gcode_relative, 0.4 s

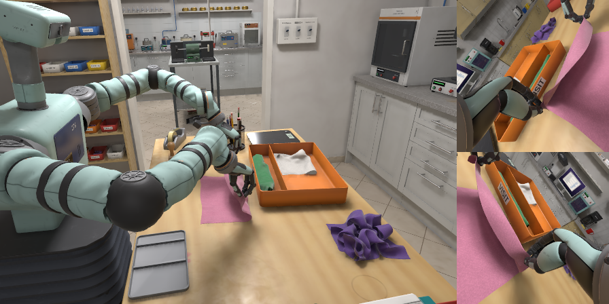R 550 -80 992, 0 0 -100, 94 34 0, 0, tips 13 34 103, 17 46 104, 4 46 104. L 555 168 1003, 0 0 -100, -91 42 0, 0, tips 13 -33 104, 18 -43 105, 3 -44 104. Base. Camera 430 -789 1448, 11 90 -41, 99 -13 -3

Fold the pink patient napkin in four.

T1 G91 G1 X-27.1 Y-0.1 Z-5.1 A-0.2 B0.1 C0.2 S0.0
T2 G91 G1 X-28.6 Y1.8 Z-7.0 A-0.1 B-0.2 C-0.2 S0.0
